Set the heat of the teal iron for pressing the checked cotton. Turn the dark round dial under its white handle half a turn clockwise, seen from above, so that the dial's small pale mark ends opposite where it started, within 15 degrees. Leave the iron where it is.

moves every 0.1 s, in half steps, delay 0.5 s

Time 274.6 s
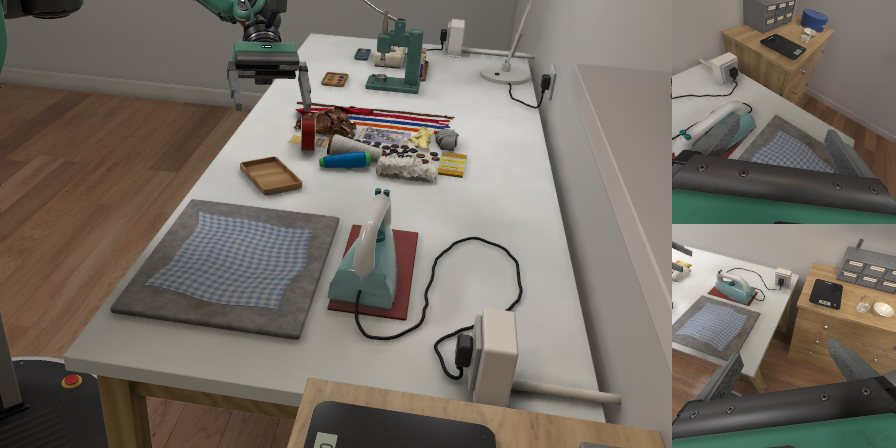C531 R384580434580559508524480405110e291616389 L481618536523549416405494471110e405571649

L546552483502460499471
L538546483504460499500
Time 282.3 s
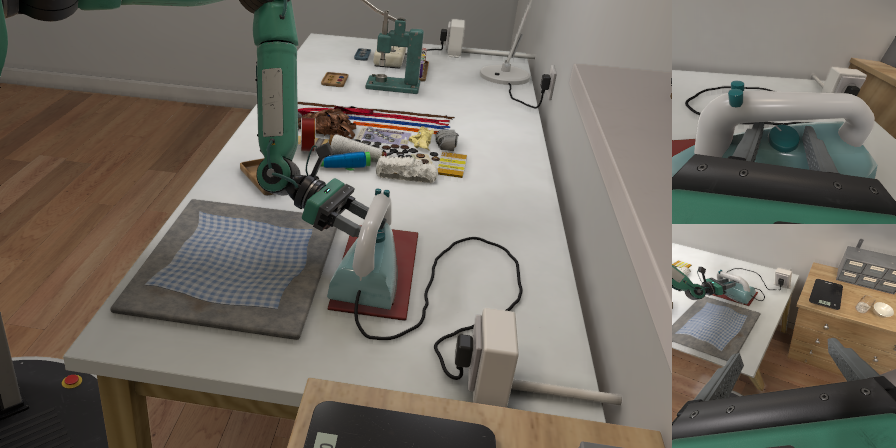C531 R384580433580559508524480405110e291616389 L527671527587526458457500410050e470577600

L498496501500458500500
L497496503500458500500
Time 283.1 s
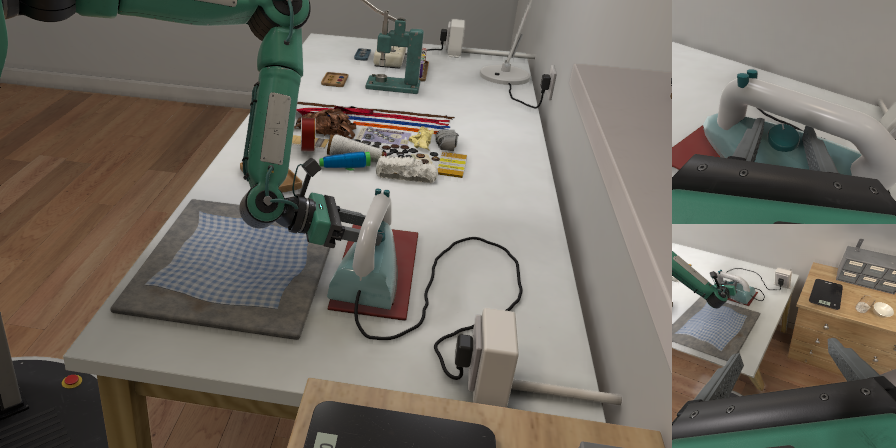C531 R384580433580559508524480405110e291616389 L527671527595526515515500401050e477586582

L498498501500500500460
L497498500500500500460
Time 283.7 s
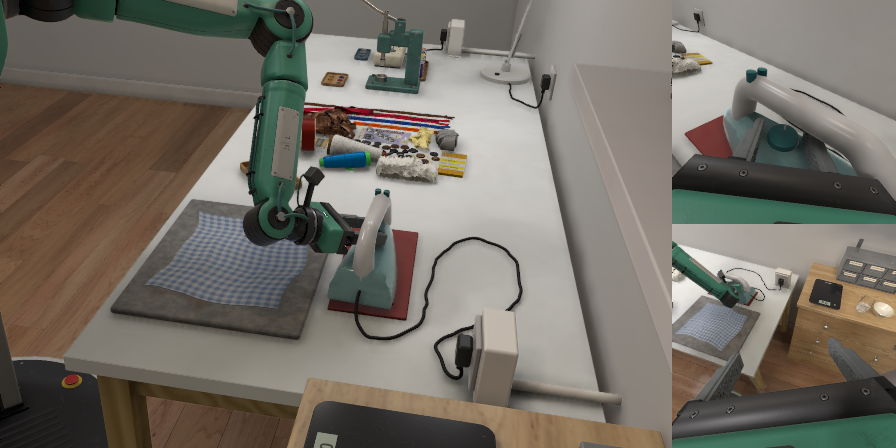C531 R384580433580559508525480405110e291616389 L526671528589526538540500408050e478590573

L497496500502532499500
L497496500499540498500
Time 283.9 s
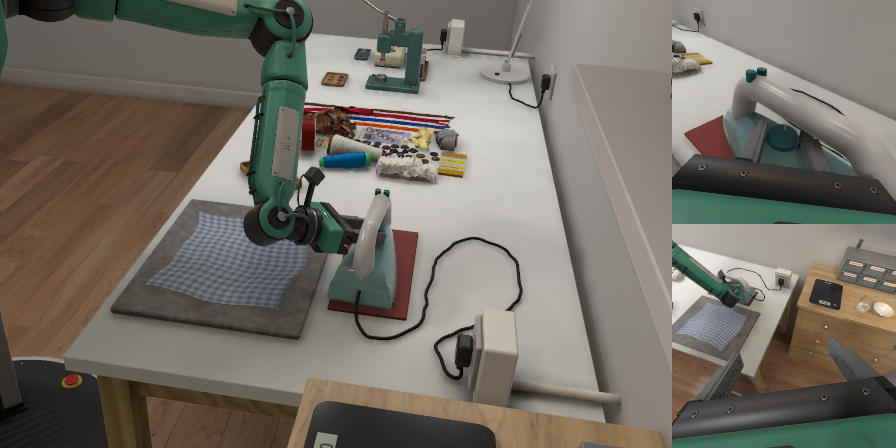C531 R384580434580559508524479405110e291616389 L527671527588526538540500408040e478590573

L498496501499540498500
L498496501500540500500
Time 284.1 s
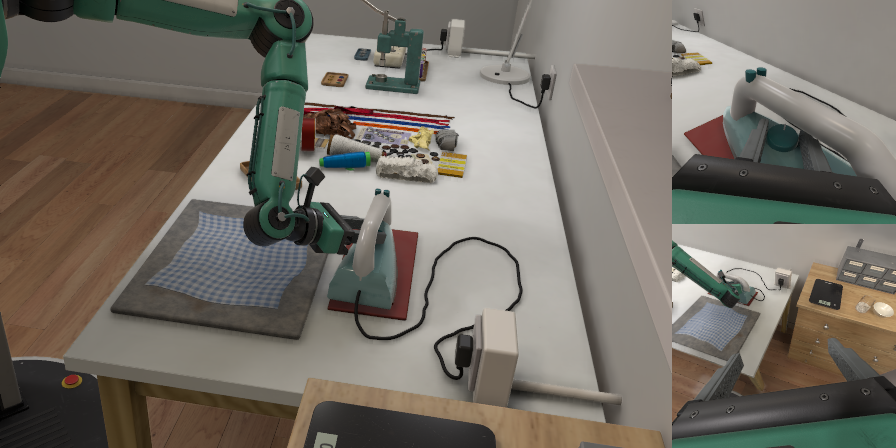C531 R384580433580559508524480405110e291616389 L527671527588526538540500408040e478590573

L497496500500540500500
L496496501500538500500
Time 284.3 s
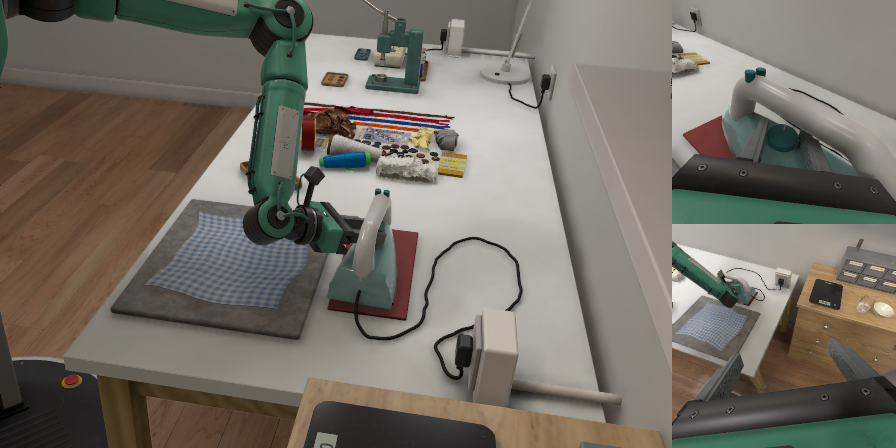C531 R384580433580559508525480405110e291616389 L527671527590526534536500407040e478589575

L496496501499538498500
L497496503500540500500
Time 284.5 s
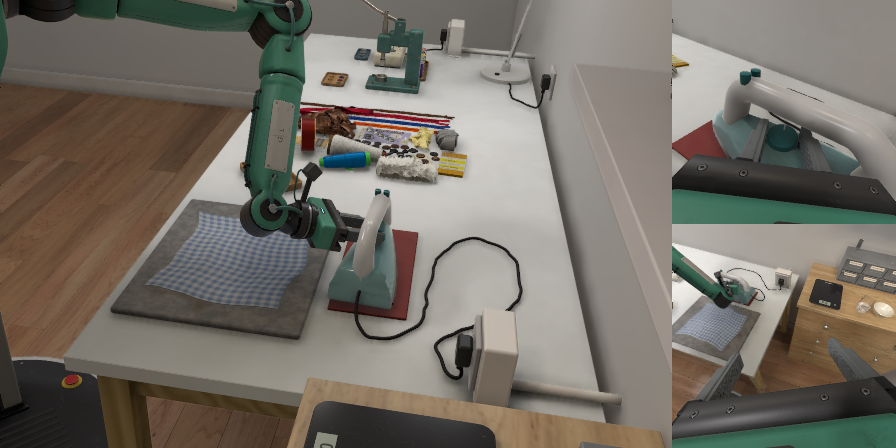C531 R384580434580559508525480405110e291616389 L527671527594526520521500402040e477587580

L497496503500540500500
L498494501499540498500
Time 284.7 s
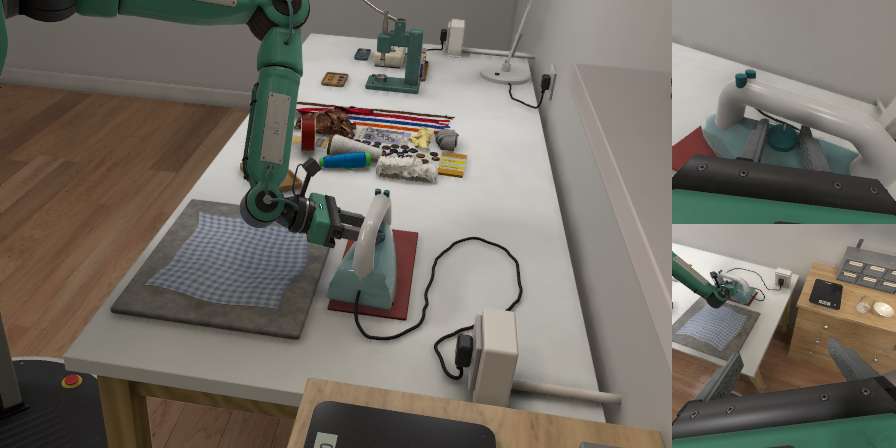C531 R384580433580559508524480405110e291616389 L527671527596526506506500400040e476585585

L498494501499540498500
L498494501500538497500
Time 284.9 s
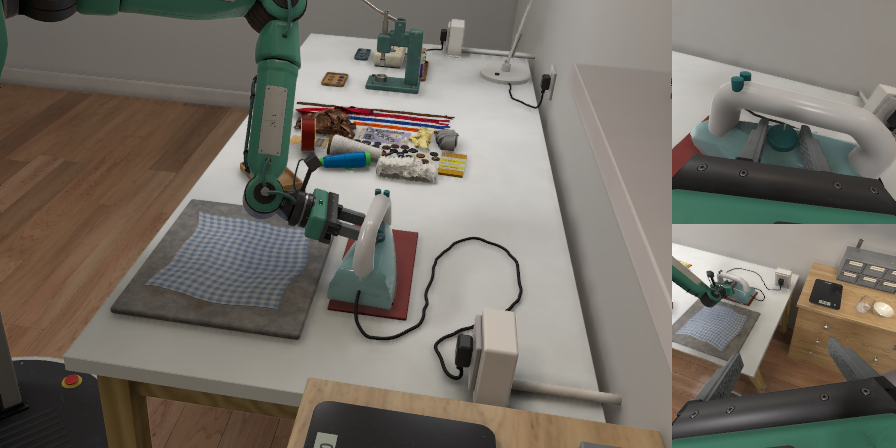C531 R384580433580559508525480405110e291616389 L527671527596526488488500401040e473582592

L497494503502536499510
L498494504502522499500
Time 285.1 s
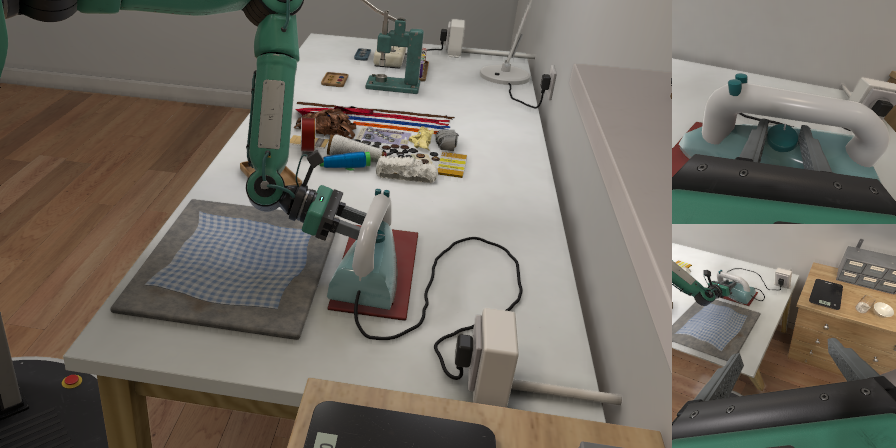C531 R384580433580559508525480405110e291616389 L527671526594526478477500403040e473581594

L498494504502508499500
hold
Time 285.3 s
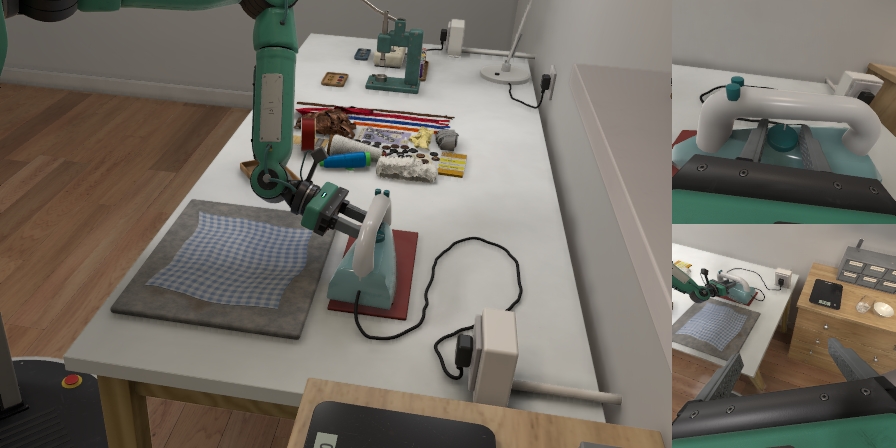C531 R384580433580559508525480405110e291616389 L527671526589526464462500407040e471579598

hold
hold
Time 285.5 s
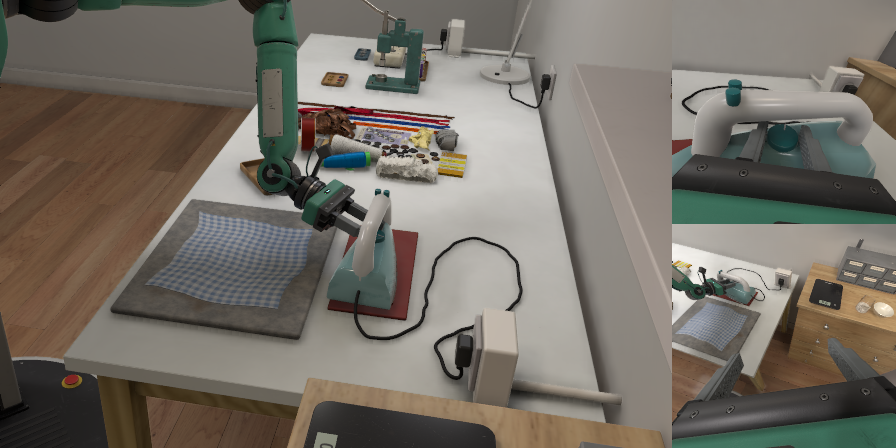C531 R384580434580559508525480405110e291616389 L526671526583526451449499414040e469577601

L498498501
hold
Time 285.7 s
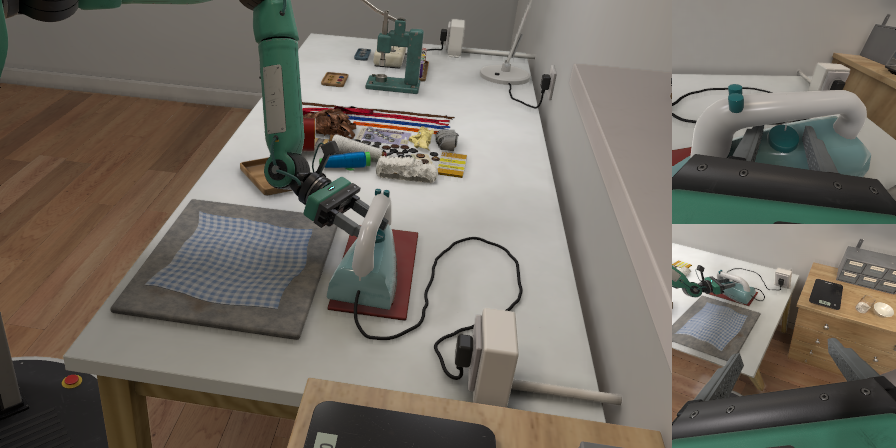C531 R384580434580559508525480405110e291616389 L527671526578526443441500419050e468576603

hold
L497498500499484498500
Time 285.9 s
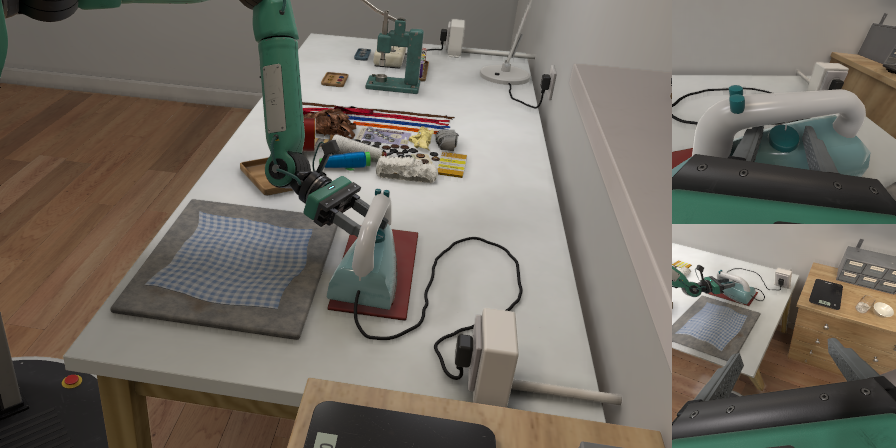C531 R384580433580559508524480405110e291616389 L526671526578526443441500420050e468575604

L497498500499466498500
L496498498500460500500e520516462
L496498501500460500500
L498496501500458500500
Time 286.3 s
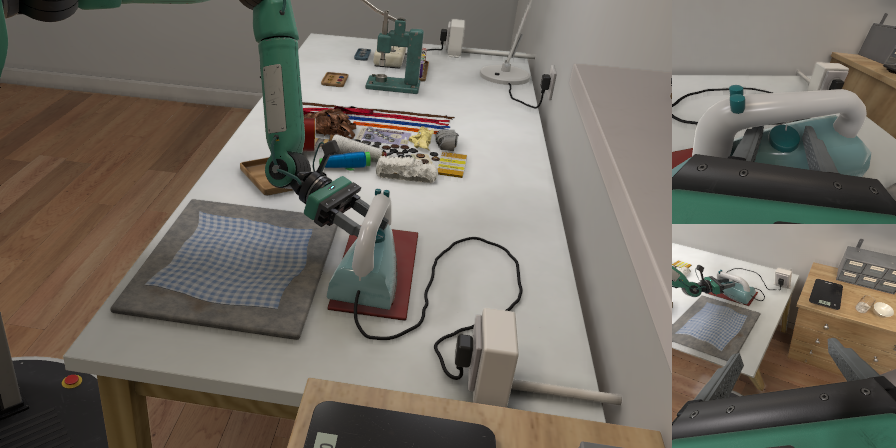C531 R384580433580559508524480405110e291616389 L527671526578526443441500420050e468576603

L497500505501458502500
L497498503500460500500
